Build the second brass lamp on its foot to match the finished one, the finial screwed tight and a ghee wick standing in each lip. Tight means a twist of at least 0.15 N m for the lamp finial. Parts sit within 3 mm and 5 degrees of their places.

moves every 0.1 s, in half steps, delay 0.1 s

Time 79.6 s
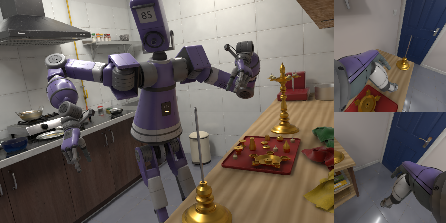C511 R411584475526597498491500400052t515501624i515593625m507543575r490540566e372492552 L568542520445582488474497597033t515486624i515420625m506457575r490460566e597553607

L591596531502470500500t500495500i500505500m500500499e440554572
L585594541502468498500t500499500i500501500e434550564
L577596550508464490500e434540564
L570598560517460482500e436530562
L560594570521458479500m500500501e432524558
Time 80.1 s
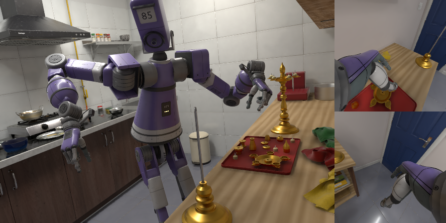C511 R411584475526597498491500400052t515501624i515593625m507543575r490540566e372492552 L590566530453585476448495585030t515484624i515422625m506457574r490460566e580565625

L552592576521458479500
L543590583521458479500
L537588589521458479500
L531586593519458479500
L527584595519460481500
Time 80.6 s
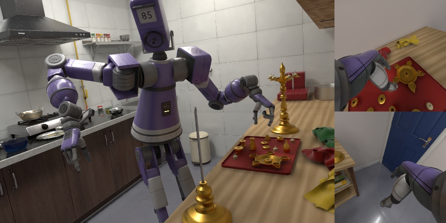C511 R411584475526597498491500400052t515501624i515593625m507543575r490540566e372492552 L603588549476595479422494562030t515485624i515422625m506457575r490460566e564569636

L521578589519464483500
L520570579516468484500
L514550554510476488500
L507532534506484492500
L503518518504490496500
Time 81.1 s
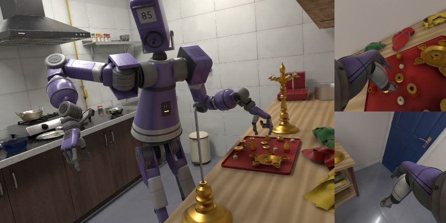C511 R411584475526597498491500400052t515501624i515593625m507543575r490540566e372492552 L610607571496599488406500535030t515485624i515422625m506457575r490460566e541572643

L502508508502496498500
hold
hold
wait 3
L502508490
L505516478
